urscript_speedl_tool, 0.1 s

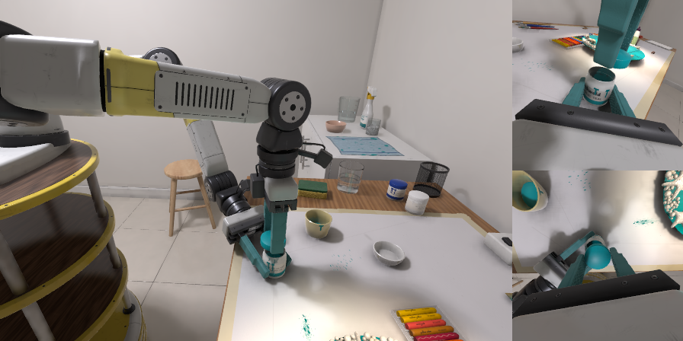R 39 331 402, 0 100 0, 16 0 -99, 51. L 47 408 405, 53 29 -80, -83 1 -55, 47. Camera 1178, 1 42 91, 100 -2 0

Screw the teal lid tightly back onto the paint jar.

speedl(in_tool([0.021, -0.019, 0.051, 0.00, -0.03, -0.04]), a=5) # right
rq_move(160) # right
speedl(in_tool([0.000, 0.000, 0.000, 0.00, 0.00, 0.00]), a=5) # left
rq_move(168) # left
